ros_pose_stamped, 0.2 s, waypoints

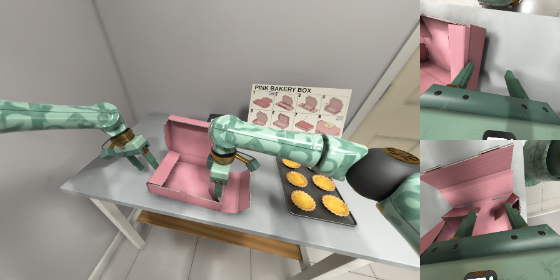R 481 40 58, -2 1 -100, -100 6 2, 64. L 499 319 62, -1 -38 -93, 4 92 -38, 69. Base. Head 12 37. Camera 197 18 458, 78 16 -61, 20 -98 0
right_pose: {position: {x: 0.4811, y: 0.0398, z: 0.0581}, orientation: {x: 0.686, y: -0.727, z: -0.009, w: 0.006}}
right_gripper: {position: 0.0637}
left_pose: {position: {x: 0.4993, y: 0.3189, z: 0.0621}, orientation: {x: -0.023, y: -0.981, z: 0.192, w: 0.002}}
left_gripper: {position: 0.0688}
base: {forward: 0.0000, left: 0.0000, turn_left: 0.000}
head: {pan: 0.205, tilt: 0.651}

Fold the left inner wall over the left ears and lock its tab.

right_pose: {position: {x: 0.4822, y: 0.0409, z: 0.0460}, orientation: {x: 0.681, y: -0.732, z: -0.009, w: 0.005}}
right_gripper: {position: 0.0625}
left_pose: {position: {x: 0.4999, y: 0.3283, z: 0.0636}, orientation: {x: -0.027, y: -0.981, z: 0.194, w: 0.005}}
left_gripper: {position: 0.0705}
head: {pan: 0.214, tilt: 0.651}
